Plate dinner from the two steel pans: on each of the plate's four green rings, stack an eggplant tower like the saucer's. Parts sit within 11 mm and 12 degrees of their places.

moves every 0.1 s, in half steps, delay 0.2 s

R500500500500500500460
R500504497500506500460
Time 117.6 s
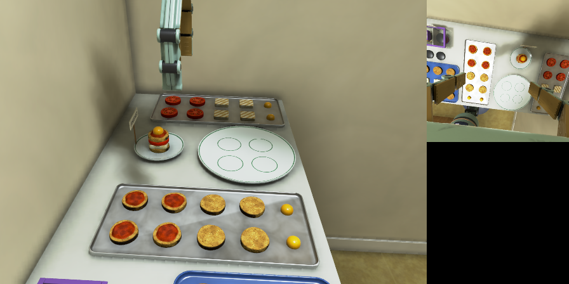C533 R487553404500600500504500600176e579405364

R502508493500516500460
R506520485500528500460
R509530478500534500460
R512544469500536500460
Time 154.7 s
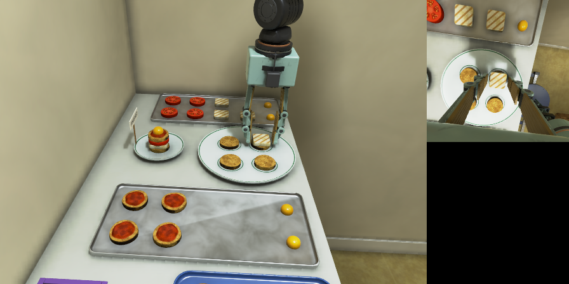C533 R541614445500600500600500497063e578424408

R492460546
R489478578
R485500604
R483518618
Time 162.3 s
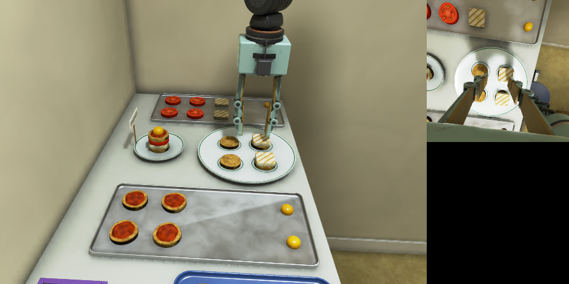C533 R533607446500600498600500497063e578420403

R464508616
R464510616
R463510617
R463510617
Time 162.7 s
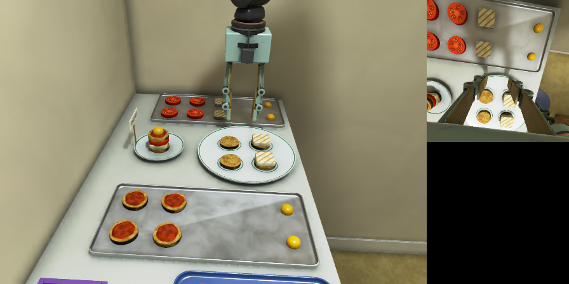C533 R526608469501600498600499497063e576430415

R463508617
R466510615
R467512607
R472514596
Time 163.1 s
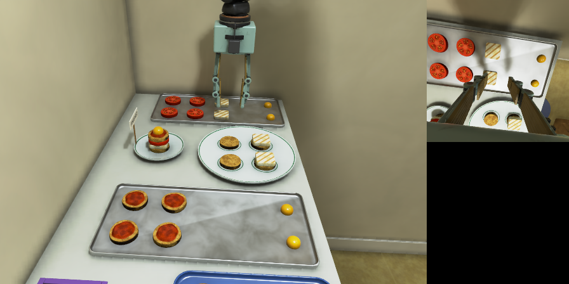C533 R519609493501600498600499497063e573442428

R479516568
R487516542
R493512518
hold
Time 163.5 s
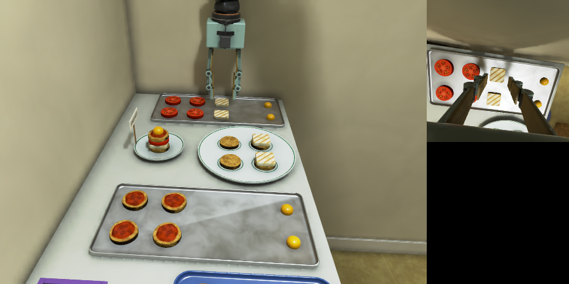C533 R514612509501600498600499497063e571454438

hold
hold
R501512502
R501522502
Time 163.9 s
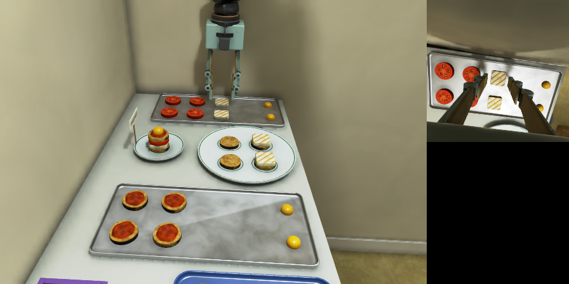C533 R513613511500600499600500497063e570455439

R501528502
R500520500
R500510500
hold
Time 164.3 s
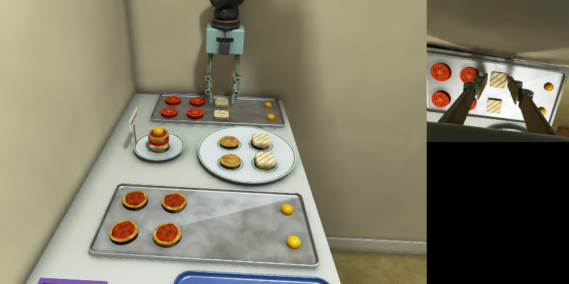C533 R514617511500600500600500497063e570457440

R500500500
R500500500500500500487
hold
hold
hold
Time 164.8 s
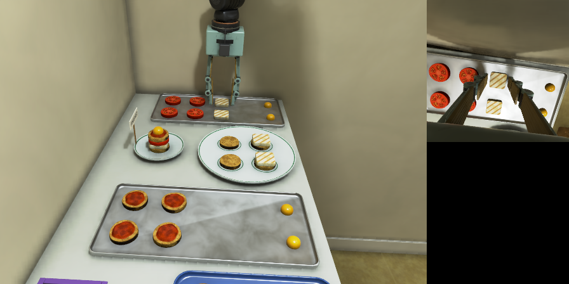C533 R514618511500600500600500497063e570458440

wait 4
R500500500500500500497
hold
hold
hold
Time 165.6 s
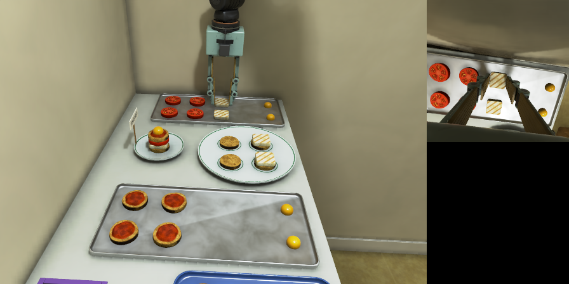C533 R514618511500600500600500497050e570458440

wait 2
R500488500
R500474497
R501452484
R502442466
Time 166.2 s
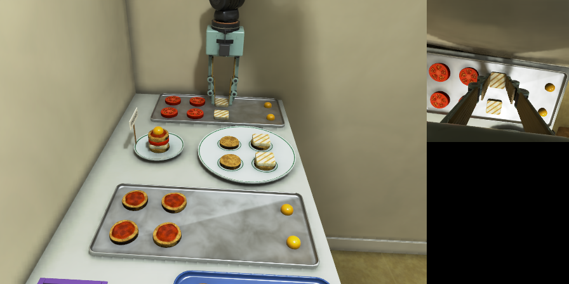C533 R514617511500600500600500497048e570457440

R504456432
R506482401
R506500381
R509500378
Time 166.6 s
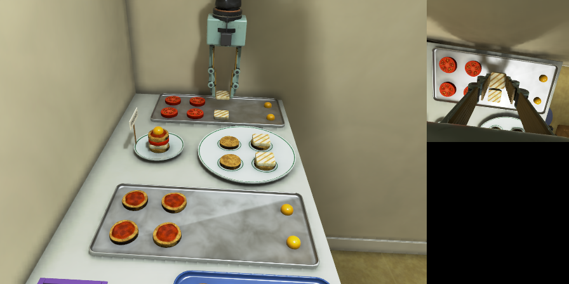C533 R514608504499600500600501497048e572448433

R509500378499500498500
R508500380
R508498380
R507500382
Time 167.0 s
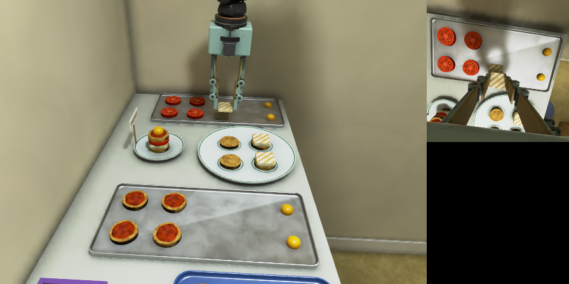C533 R516608480499600502600501496048e571437420

R507502392
R507500405
R504500432
R503500458
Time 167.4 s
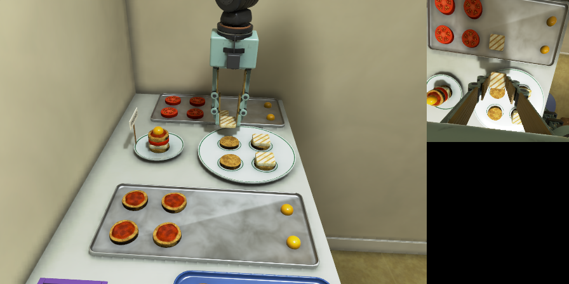C533 R517608456499600503600501497048e570428407

R501502482
hold
R500500500
R500502500497502500500
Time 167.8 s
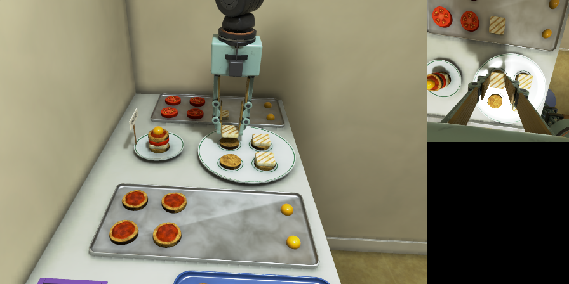C533 R518608446500600502600500497048e569426402

R500500500
hold
R500502500
R500514500
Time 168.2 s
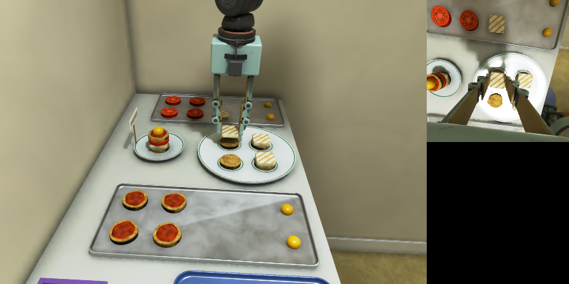C533 R518608446500600500600500496048e569426402

R500526500
R500530500
R500526500
R498516501
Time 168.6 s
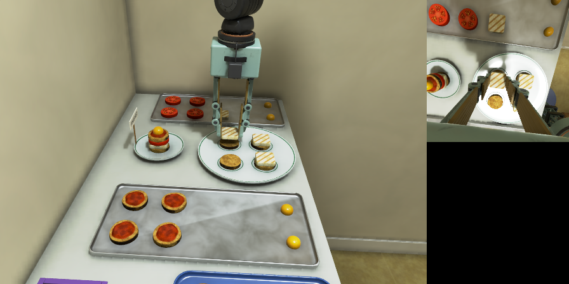C533 R518611446500600500600500496048e568428404

R498508501500498500515
hold
hold
hold
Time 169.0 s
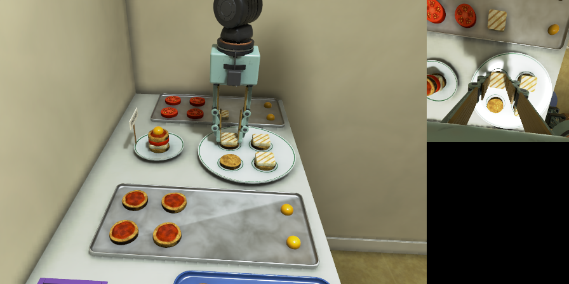C533 R518614446500600500600500496048e566430405

hold
hold
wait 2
R500488500
R500474503
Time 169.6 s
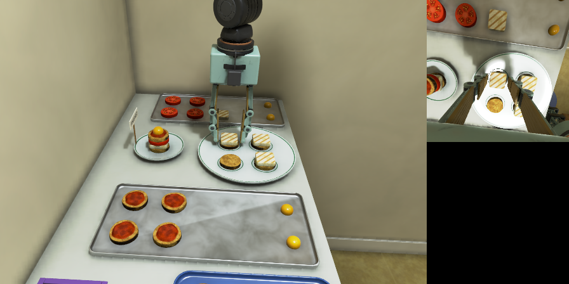C533 R518614446500600500600500497063e566430405

R497460522
R494460549
R491478582
R488502604
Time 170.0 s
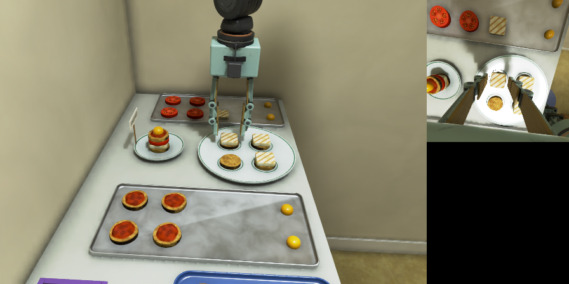C533 R517609448500600500600500497063e568428404

R486518618
R486520618
R485518611
R487520597
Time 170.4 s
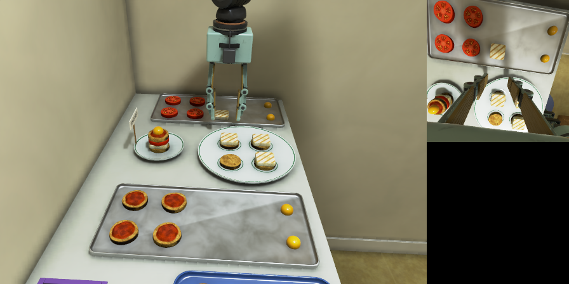C533 R515608466501600499600499497063e570434414

R493520568
R495518541
R498512517
hold
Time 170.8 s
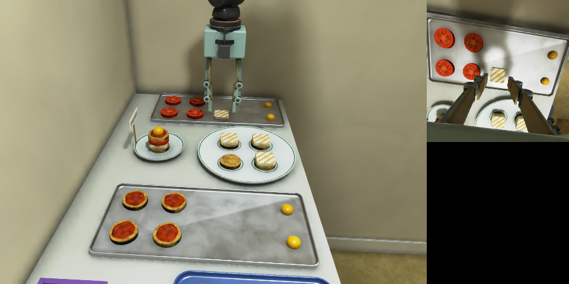C533 R513612487501600498600499496063e569444426

hold
hold
R501512502
R501522502501500502500
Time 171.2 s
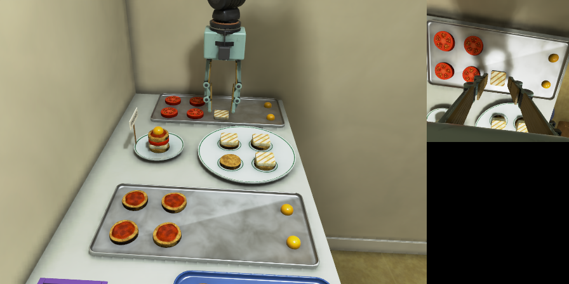C533 R513613488500600500600500497063e568445427

R501528502
R500520500
R500510500
R502504499
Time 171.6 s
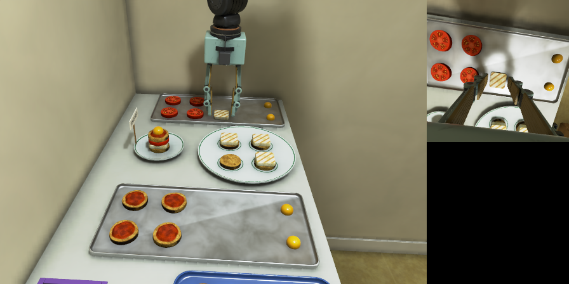C533 R513617488500600500600500497063e568446428

hold
R500500500500500500488
hold
hold
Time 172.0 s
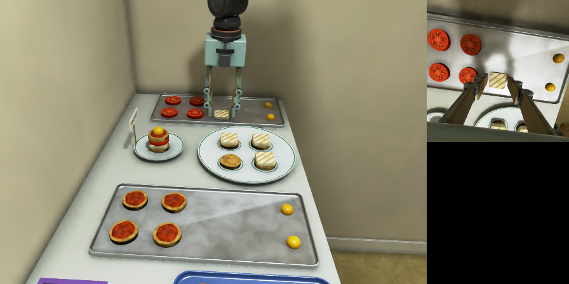C533 R513618488499600500600501497063e567447428

hold
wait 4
R500500500500500500497
hold
hold
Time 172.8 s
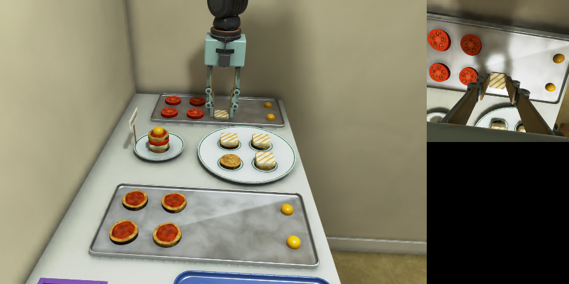C533 R513618488500600500600500497051e567447428

hold
hold
R500488500
R500472497
R502450486
